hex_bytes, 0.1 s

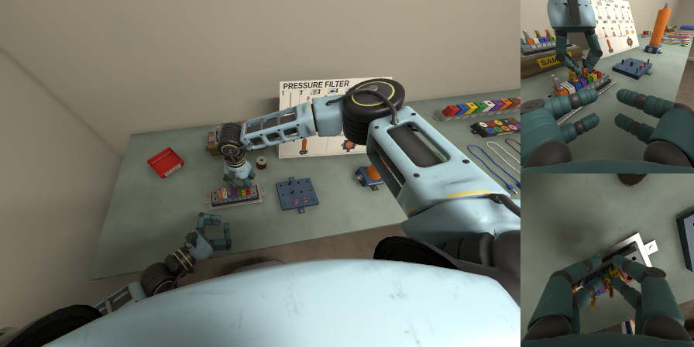R -72 557 307, 0 100 0, 94 0 -33, 13, tips 19 -15 131, 19 14 131, -19 14 131, -19 -15 131. L -107 547 162, 63 22 74, 76 0 -65, 20, tips 19 18 109, 19 -18 109, -19 -18 109, -19 18 109. Base. Head -11 58. Camera 623, 0 85 53, 100 0 0

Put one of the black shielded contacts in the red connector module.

7FF7FF754800800800DF68007F28098008008008008008008007F37F9800800800800800800D2E800800800800800800800800800800800800800800800800800
